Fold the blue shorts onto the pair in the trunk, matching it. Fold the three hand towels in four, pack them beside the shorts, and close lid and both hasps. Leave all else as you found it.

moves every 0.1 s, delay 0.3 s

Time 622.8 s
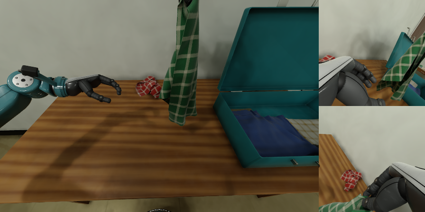C545 R513498331500600500468500595000t515535625i521549625m504549625e575494288 L460559324586534463460499408038t515479625i521427626m504427625e375561258 E500546

hold
hold
L505503501500501499500
L510506501
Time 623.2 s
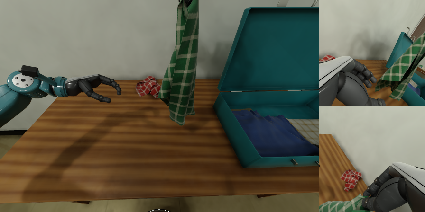C545 R513498331500600500468500595000t515535625i521549625m504549625e575494288 L460559324586534463460499408038t515479625i521427626m504427625e375561258 E500546

L516509502499502499500
L519510502499502499500
L521512503500502499500
L522512503500502499500e511507511
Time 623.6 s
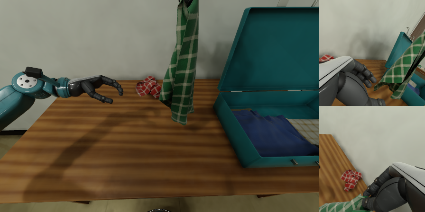C545 R513498331500600500468500595000t515535625i521549625m504549625e575494288 L462560325586534462459500409038t515479625i521427626m504427625e376562259 E500546

L522512502500503499500
L522511501499503499500
L521511502499502499500
L521510502500502499500
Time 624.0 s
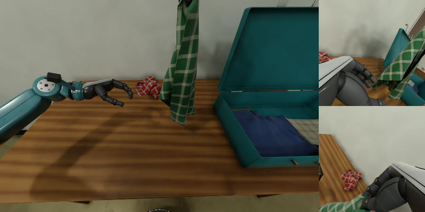C545 R513498331500600500468500595000t515535625i521549625m504549625e575494288 L470565326585532459456500410038t515479625i521427626m504427625e381566264 E500546

L522510501500502498500
L522511501499503498500
L522511501499503499500
L522510502499503499500
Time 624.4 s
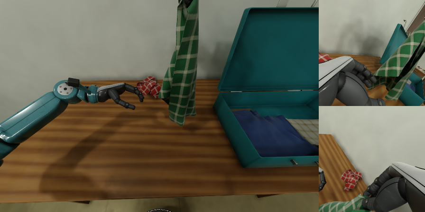C545 R513499331500600500468500595000t515535625i521549625m504549625e575495288 L479569326584530455453500412038t515479625i521427626m504427625e386570269 E500546

L523509501500502499500
L523510501500502499500
L522509501499503499500
L522509501499503499500
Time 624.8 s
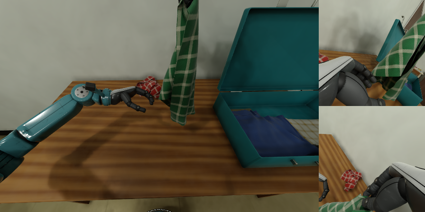C545 R513499331500600500468500595000t515535625i521549625m504549625e575495288 L489574327583528451449500414038t515479625i521427626m504427625e393574273 E500546

L522509499500502499500e514504507
L522508496
L521506492
L519506487
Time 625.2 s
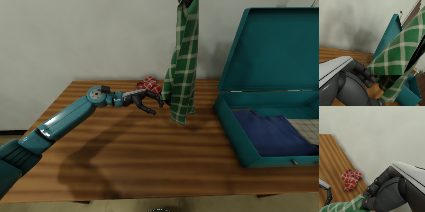C545 R513499331500600500468500595000t515535625i521549625m504549625e575495288 L498578327581526447445500416038t515479625i521427626m504427625e401578277 E500546

L516505486
L513504488
L511503490
L508503493
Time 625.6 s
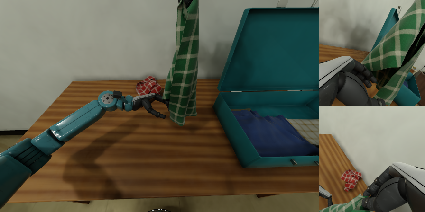C545 R513499331500600500468500595000t515535625i521549625m504549625e575495288 L507581324581526447445500417038t515479625i521427626m504427625e405580278 E500546

L504501496
hold
hold
hold
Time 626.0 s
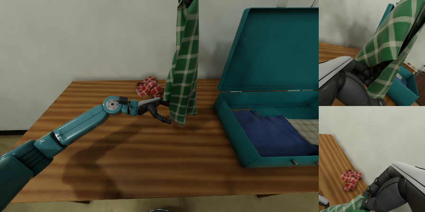C545 R513499331500600500468500595000t515535625i521549625m504549625e575495288 L512582320581526447445500417038t515479625i521427626m504427625e406581278 E500546

hold
hold
hold
hold
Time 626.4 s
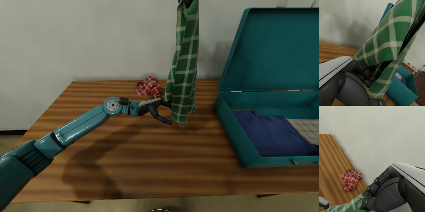C545 R513499331500600500468500595000t515535625i521549625m504549625e575495288 L512582319581526447445500417038t515479625i521427626m504427625e406581278 E500546

hold
hold
hold
hold
hold
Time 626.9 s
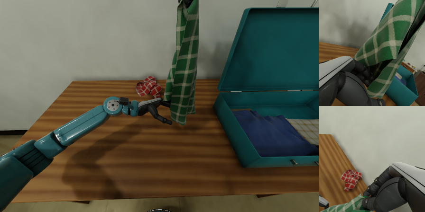C545 R513499331500600500468500595000t515535625i521549625m504549625e575495288 L512582319581526447445500417038t515479625i521427626m504427625e406581278 E500546

hold
hold
hold
hold
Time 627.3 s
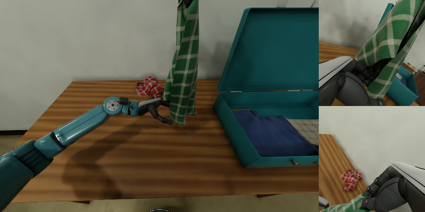C545 R513499331500600500468500595000t515535625i521549625m504549625e575495288 L512582319581526447445500417038t515479625i521427626m504427625e406581278 E500546

hold
L501501499t500494500i500505500m500505500
L502501498
L503501497t500494500i500506500m500505500
L503501497t500495500i500506500m500506500
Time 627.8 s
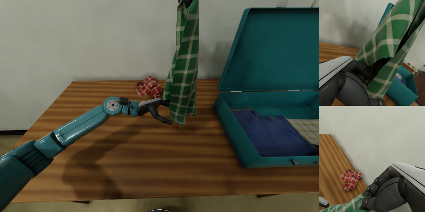C545 R513499331500600500468500595000t515535625i521549625m504549625e575495288 L512582319581526447445500417038t515479625i521427626m504427625e406581278 E500546

L503501497t500495500i500506500m500505500
Li500506500m500506500
L501500499t500496500i500506500m500506500
Lt500495500i500506500m500506500
